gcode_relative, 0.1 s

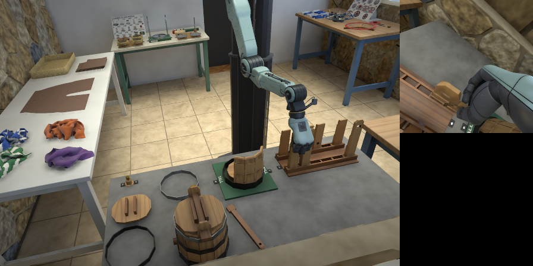R 383 498 150, -19 -21 -96, 66 70 -29, 4, tips 18 22 149, 26 45 128, 7 46 126, -13 48 80. Base. Camera 1407 756 935, -65 -52 -56, -58 81 -8

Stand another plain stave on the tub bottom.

G91 G1 X0.0 Y0.0 Z0.0 A0.0 B0.0 C0.0 S0.0
M100 (thumb) -2.1 0.5 -0.2
M100 (middle) -0.3 -2.3 -1.4
